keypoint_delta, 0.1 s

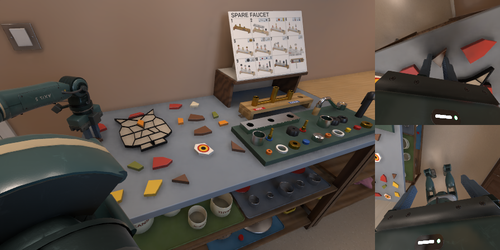R 259 83 105, 0 100 0, 71 0 -71, 110. L -353 415 515, 1 100 1, 21 -1 98, 27. Base. Head 45 34. Camera 435, 0 57 82, 100 0 0

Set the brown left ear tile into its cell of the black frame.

L500493500499500495501500505 B500500500
